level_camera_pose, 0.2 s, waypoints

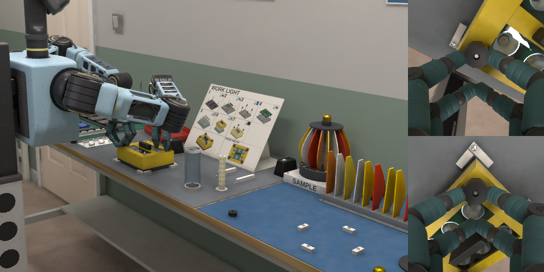R -138 528 1816, 0 100 0, -11 0 -99, 17, tips 18 -17 130, 19 17 131, -19 5 126, -19 -5 126. L -287 528 1837, -1 100 0, 95 0 -32, 18, tips 20 17 130, 19 -17 130, -19 -5 127, -19 5 126. Base. Camera 604, 1 26 97, 100 -2 0
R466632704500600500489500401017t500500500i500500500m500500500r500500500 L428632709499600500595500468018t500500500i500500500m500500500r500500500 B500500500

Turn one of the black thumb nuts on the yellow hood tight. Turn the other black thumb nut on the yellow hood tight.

R466632704500600500480500402002t501526487i500462476m500476484r500524484 L428632709499600500594500467003t499474488i504538475m500524483r500476484
